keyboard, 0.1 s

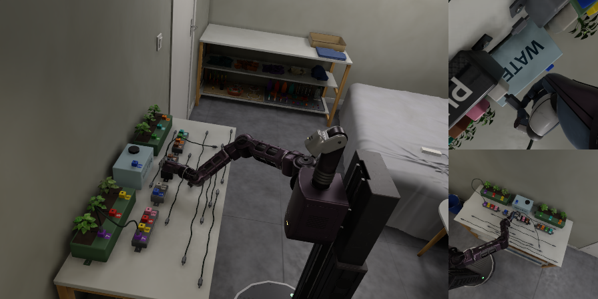R -166 970 1285, -39 -8 92, -92 -1 -39, 0, tips 14 31 91, 16 46 92, 6 38 53, -9 36 47, -18 35 43. Base. Camera 1075, 7 57 82, 99 -12 0

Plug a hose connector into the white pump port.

> f1 thumb 0 3 -2 index 0 -2 -1
